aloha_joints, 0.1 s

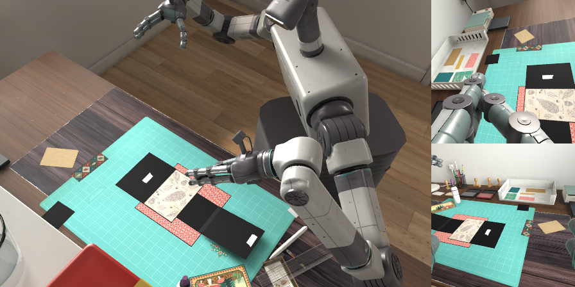R joints 51 47 2 120 -80 69 -114, 578 -165 274, 44 85 -28, 89 -46 0, 126, tips 0 -75 146, 12 74 147, -12 74 147. L joints 13 65 53 130 -88 78 -110, 532 343 275, 79 -35 -51, -56 -76 -34, 0, tips 0 -22 141, 12 -27 158, -12 -27 158. Torso joints 68. Camera 659 868 1029, -18 -61 -77, -98 18 8
[0.229, 1.138, 0.929, 2.271, -1.530, 1.357, -1.916, 0.00, 0.000, -0.022, 0.141, 0.012, -0.027, 0.158, -0.012, -0.027, 0.158, 0.892, 0.815, 0.033, 2.092, -1.401, 1.208, -1.981, 1.00, 0.000, -0.075, 0.146, 0.012, 0.074, 0.147, -0.012, 0.074, 0.147, 0.068]

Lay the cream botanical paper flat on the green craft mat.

[0.204, 1.156, 0.864, 2.293, -1.563, 1.318, -2.038, 0.00, 0.000, -0.036, 0.127, 0.012, -0.019, 0.158, -0.012, -0.019, 0.158, 0.892, 0.815, 0.034, 2.092, -1.401, 1.208, -1.982, 1.00, 0.000, -0.075, 0.146, 0.012, 0.074, 0.147, -0.012, 0.074, 0.147, 0.068]
